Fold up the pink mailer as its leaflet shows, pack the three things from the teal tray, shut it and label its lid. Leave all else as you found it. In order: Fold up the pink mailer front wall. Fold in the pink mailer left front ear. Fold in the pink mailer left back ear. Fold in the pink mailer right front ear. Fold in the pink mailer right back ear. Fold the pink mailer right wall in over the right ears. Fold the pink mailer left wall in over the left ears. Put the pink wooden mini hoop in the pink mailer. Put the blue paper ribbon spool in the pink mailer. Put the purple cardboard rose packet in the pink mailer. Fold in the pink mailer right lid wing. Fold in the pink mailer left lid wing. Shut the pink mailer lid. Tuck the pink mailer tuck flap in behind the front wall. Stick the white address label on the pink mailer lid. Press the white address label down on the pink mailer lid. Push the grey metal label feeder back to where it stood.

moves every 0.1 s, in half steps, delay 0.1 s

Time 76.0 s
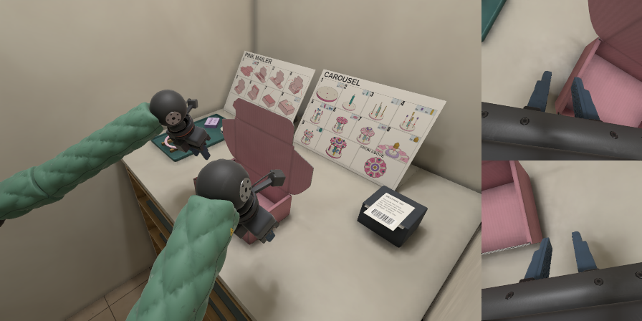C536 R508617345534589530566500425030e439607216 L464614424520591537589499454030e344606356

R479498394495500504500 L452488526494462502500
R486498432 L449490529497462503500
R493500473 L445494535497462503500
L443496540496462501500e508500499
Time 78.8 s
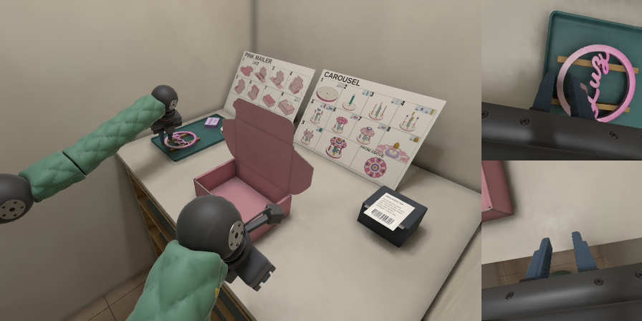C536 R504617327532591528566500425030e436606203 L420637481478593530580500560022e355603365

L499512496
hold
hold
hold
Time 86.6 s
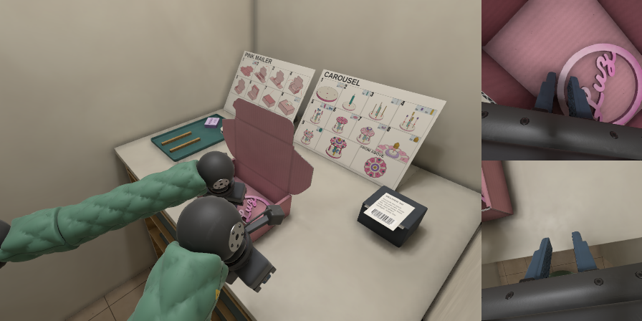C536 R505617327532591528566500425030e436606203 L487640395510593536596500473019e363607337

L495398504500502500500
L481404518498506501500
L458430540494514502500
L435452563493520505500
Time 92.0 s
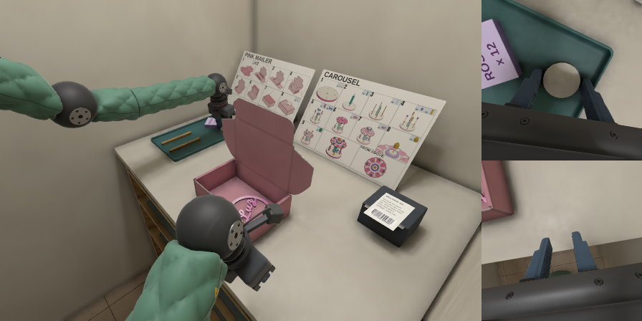C536 R504617327532591528566500425030e436606203 L478641511512598515577500437057e387564410

hold
L499496496500500500497
hold
L499494496502500499497
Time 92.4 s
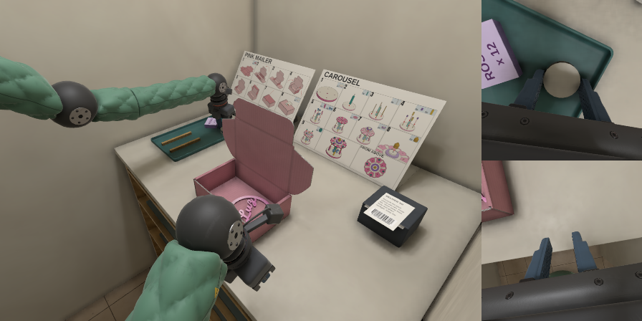C536 R504617327532591528566500425030e436606203 L478641511512598514577500437051e387564410

hold
L499496496500500500497
hold
hold
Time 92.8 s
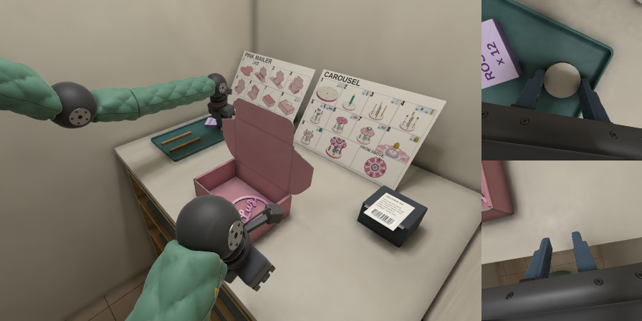C536 R504617327532591528566500425030e436606203 L478641511512598515577500437049e387564410

hold
L499494496
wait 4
L499478496
L500448496
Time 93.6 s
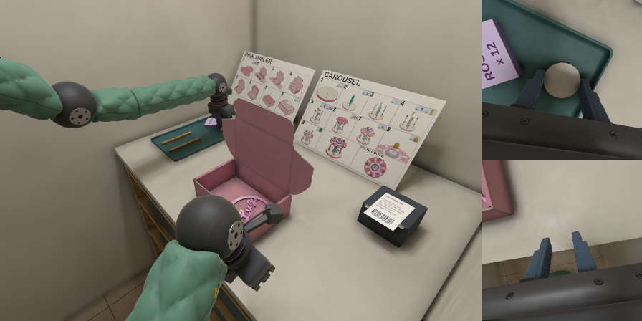C536 R504617327532591528566500425030e436606203 L478640511512598515577500437049e386564410

L499426481
L496422457
L492428432
L491432413500502500500
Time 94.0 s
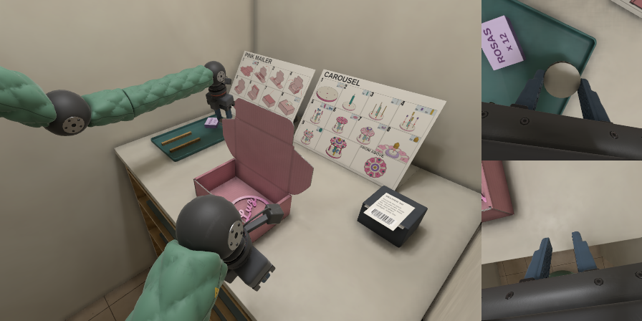C536 R504617327532591528566500425030e436606203 L478625503512598515577500437049e379572407

L484444401
L474454396
L463464396498502501500
L455472398498504501500
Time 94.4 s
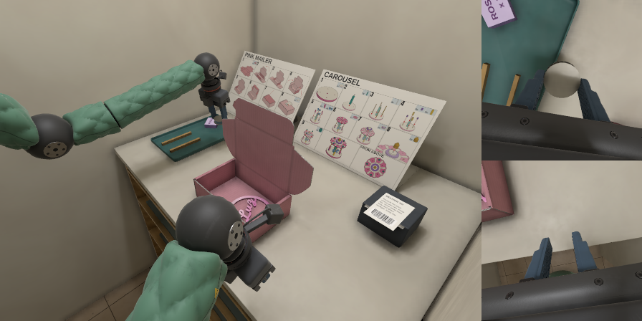C536 R504617327532591528566500425030e436606203 L473615483512598515577500436049e368583397

L446478397
L441482396500504500500
L441486401
L440488399498504501500
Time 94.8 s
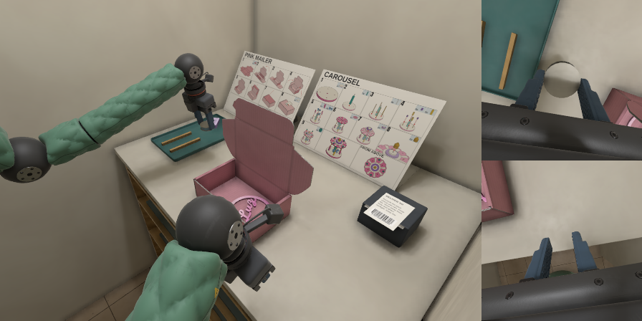C536 R504617327532591528566500425030e436606203 L461611462513598515575500434049e353594386

L446490399498504501500
L458494394
L479500388498502501500
L505504388498504501500
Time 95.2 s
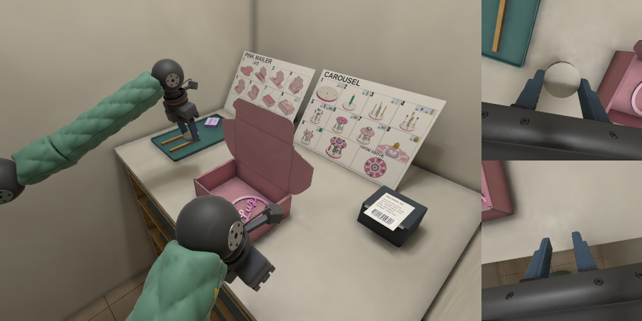C536 R504617327532591528566500425030e436606203 L453610440513598514574500432049e343600374

L530512393
L552516397501502502500
L566518407
L572520415
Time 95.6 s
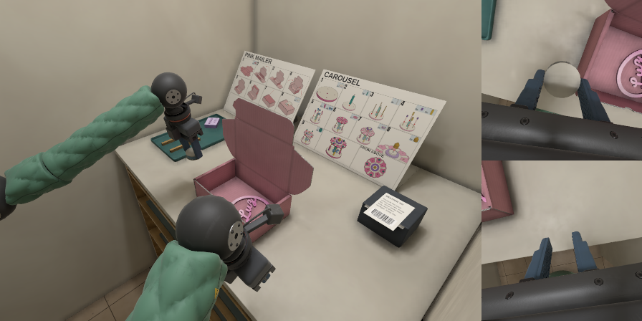C536 R504617327532591528566500425030e436606203 L463614419513598514572501431049e347604364

L570526422
L564536429
L549554446
L524574473
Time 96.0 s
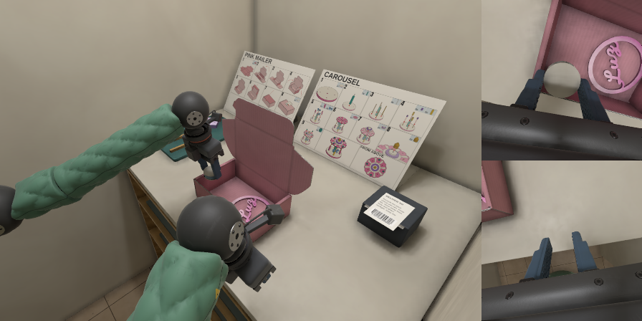C536 R505617327532591528566500425030e436606203 L476622405512598514573501431049e356605356

L503580492
L496570501
L496554501
L496540501
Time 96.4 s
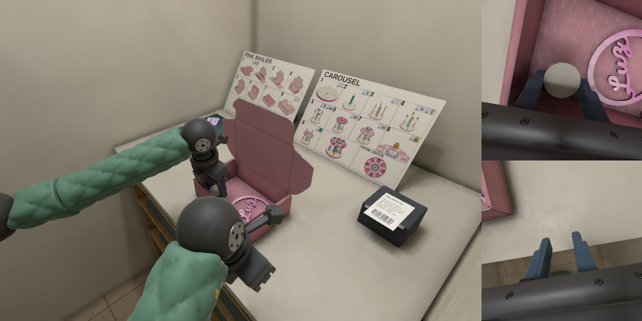C536 R504617327532591528566500425030e436606203 L477637404512598514572501431049e354606353

L497526499
L497510499
hold
hold
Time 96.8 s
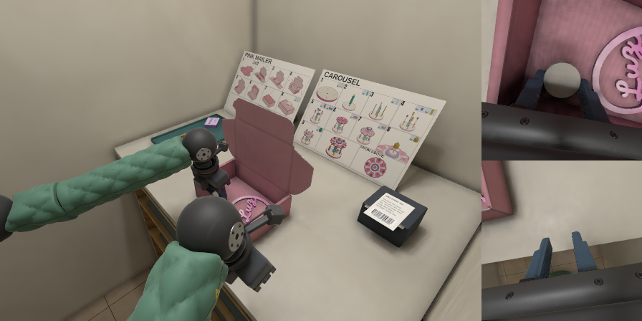C536 R504617327532591528566500425030e436606203 L477641404513598514572501431049e353606353

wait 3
L497496503
hold
L496496501
hold
